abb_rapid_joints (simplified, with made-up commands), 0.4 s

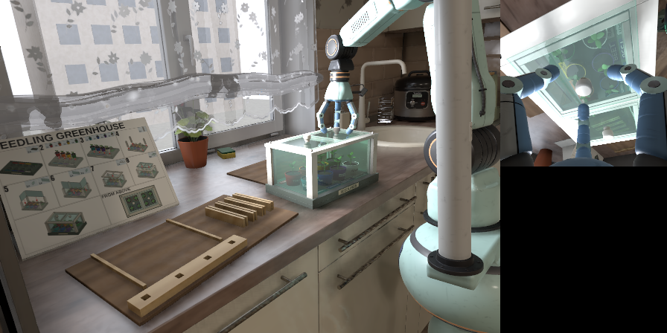R joints 16 0 111 6 63 -142, 378 -89 183, 3 5 -100, -55 83 3, 69, tips 0 -43 146, 37 21 146, -37 21 146. Torso joints 304. Base. Camera -251 848 397, 72 -63 -28, -67 -74 -7
MoveAbsJ [16.0,-0.1,111.1,5.6,63.0,-142.0], v10, fine, tool0;
g_MoveTo 69.3;
Set_thumb [0.0,-43.0,146.0];
Set_index [36.8,21.1,146.4];
Set_middle [-36.8,21.2,146.1];
Set_torso [304.4];
Set_base [0.0,0.0,0.0];

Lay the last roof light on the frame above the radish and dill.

MoveAbsJ [16.1,-1.6,107.8,5.4,67.8,-141.7], v80, fine, tool0;
g_MoveTo 70.1;
Set_thumb [0.0,-43.2,146.0];
Set_index [37.3,21.4,146.1];
Set_middle [-37.4,21.5,146.2];
Set_base [-0.1,0.2,0.0];
